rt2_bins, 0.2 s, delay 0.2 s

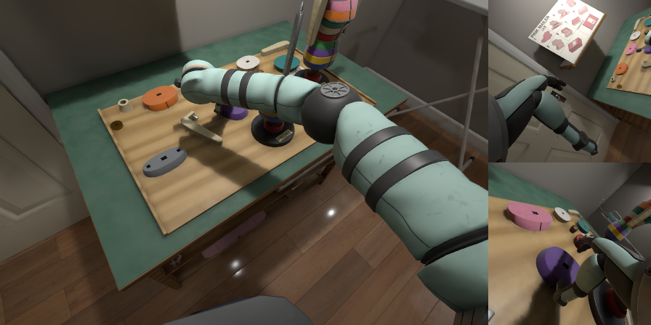R 712 -123 42, 17 -8 -98, 62 -77 17, 81, tips 13 9 91, 21 108 92, 4 102 99. L 419 374 462, 18 -2 -98, -98 9 -18, 81, tips 13 22 97, 18 -100 98, 3 -101 99. Base. Head -14 43. Camera 190 -19 507, 53 -18 -83, -24 -97 6

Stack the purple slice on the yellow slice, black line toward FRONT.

0 128 128 119 128 128 128 1 128 128 128 128 129 128 128 131 127 128 128 128 128 128 128 0 128 128 128 128 128 128 128 128 128 128 128 128 128 128
